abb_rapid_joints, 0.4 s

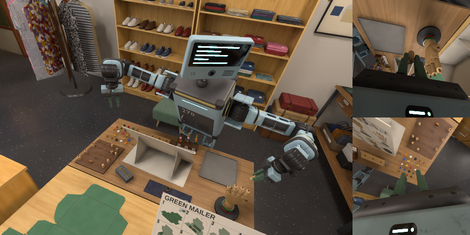R joints 152 69 -103 106 -71 106 -10, 429 -388 1119, 0 0 -100, 76 -65 0, 26. L joints 126 102 -92 116 115 -89 -67, 336 451 998, 6 -42 -91, 99 13 0, 16. Torso joints 417. Base. Camera 998 307 1703, -71 -36 -60, -51 85 10
T_ROB_R: MoveAbsJ [151.8,68.5,-102.9,106.5,-71.3,106.4,-10.1], vmax, fine, tool0;
T_ROB_R: g_MoveTo 26.1;
T_ROB_L: MoveAbsJ [126.5,101.9,-92.3,116.1,114.7,-88.5,-66.8], vmax, fine, tool0;
T_ROB_L: g_MoveTo 16.1;
Set_torso [416.8];
Set_base [0.0,0.0,0.0];

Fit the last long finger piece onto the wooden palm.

T_ROB_R: MoveAbsJ [151.7,68.5,-102.9,106.4,-71.3,106.3,-10.2], vmax, fine, tool0;
T_ROB_L: MoveAbsJ [126.2,100.8,-92.4,114.1,115.3,-88.4,-67.8], vmax, fine, tool0;
T_ROB_L: g_MoveTo 0.0;
Set_base [-0.1,-0.3,0.0];
